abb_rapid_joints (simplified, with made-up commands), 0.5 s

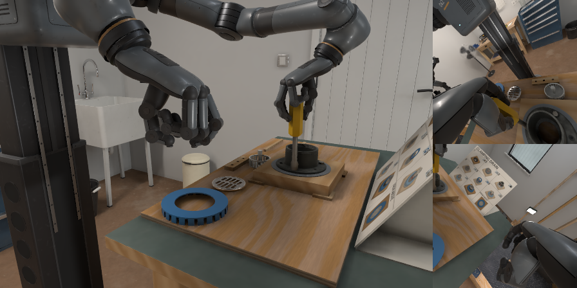R joints 81 86 -99 123 -131 41 -112, 482 -203 204, 1 0 -100, 99 16 1, 9, tips 17 29 107, 25 64 109, 6 44 75, -13 40 67. L joints 57 40 -50 69 100 -106 -111, 561 191 192, 1 1 -100, 86 52 1, 23, tips 16 -27 123, 25 -65 125, 6 -69 125, -14 -43 56. Torso joints 858. Base. Camera 690 -535 319, -41 87 -27, 91 42 0
T_ROB_R: MoveAbsJ [80.5,86.0,-99.2,122.9,-131.3,40.8,-112.1], v10, fine, tool0;
T_ROB_R: g_MoveTo 8.8;
T_ROB_R: Set_thumb [17.0,28.6,107.5];
T_ROB_R: Set_index [25.5,64.0,109.3];
T_ROB_R: Set_middle [5.6,43.9,75.0];
T_ROB_R: Set_ring [-13.1,40.4,66.8];
T_ROB_L: MoveAbsJ [56.9,40.4,-49.8,69.1,100.3,-105.7,-110.8], v10, fine, tool0;
T_ROB_L: g_MoveTo 23.5;
T_ROB_L: Set_thumb [15.9,-26.8,123.4];
T_ROB_L: Set_index [25.1,-64.9,124.5];
T_ROB_L: Set_middle [5.6,-68.5,124.6];
T_ROB_L: Set_ring [-13.5,-42.6,56.5];
Set_torso [857.8];
Set_base [0.0,0.0,0.0];

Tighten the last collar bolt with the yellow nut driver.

T_ROB_R: MoveAbsJ [80.5,86.0,-99.1,123.2,-131.5,41.0,-111.8], v10, fine, tool0;
T_ROB_R: g_MoveTo 8.9;
T_ROB_R: Set_thumb [16.9,28.6,107.4];
T_ROB_R: Set_index [25.6,64.1,109.5];
T_ROB_R: Set_middle [5.6,43.9,75.1];
T_ROB_R: Set_ring [-13.2,40.4,66.9];
T_ROB_L: MoveAbsJ [46.0,50.9,-42.8,84.4,102.6,-84.3,-78.3], v150, fine, tool0;
T_ROB_L: g_MoveTo 34.1;
T_ROB_L: Set_thumb [16.8,-21.7,123.4];
T_ROB_L: Set_index [26.2,-71.4,124.5];
T_ROB_L: Set_middle [5.6,-72.7,124.6];
T_ROB_L: Set_ring [-13.5,-41.6,61.5];
